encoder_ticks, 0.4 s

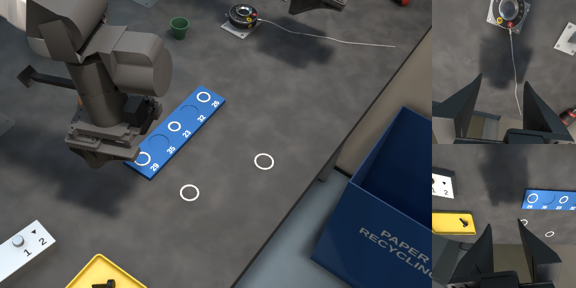R joints 15 -2 105 64 90 2, 322 -229 122, 20 5 -98, -22 98 0, 47. L joints 0 28 73 82 90 3, 399 296 109, -5 -1 -100, -4 100 0, 75. Camera 665 -558 747, -27 55 -79, 85 52 8
2218,2025,3248,2781,3074,2073,47,2049,2363,2883,2978,3067,2077,75

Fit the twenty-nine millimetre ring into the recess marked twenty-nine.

2185,2012,3257,2784,3070,2055,47,2049,2363,2883,2978,3067,2077,75
